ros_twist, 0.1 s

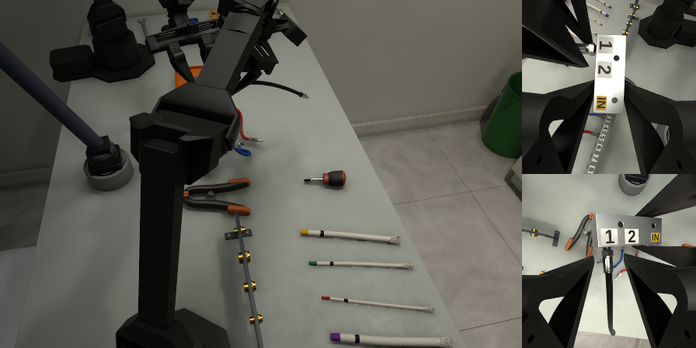R 278 -77 245, -36 5 -93, -16 98 12, 35. L 235 -38 233, 11 -69 -71, -98 -18 1, 30. Camera 151 -651 672, 20 62 -76, 95 -32 0

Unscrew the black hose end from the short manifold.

right_twist: {linear: {x: 0.001, y: -0.001, z: 0.000}, angular: {x: -0.27, y: -0.07, z: 0.03}}
right_gripper: {position: 0.035}
left_twist: {linear: {x: 0.000, y: 0.000, z: 0.000}, angular: {x: 0.00, y: 0.00, z: 0.00}}
left_gripper: {position: 0.026}
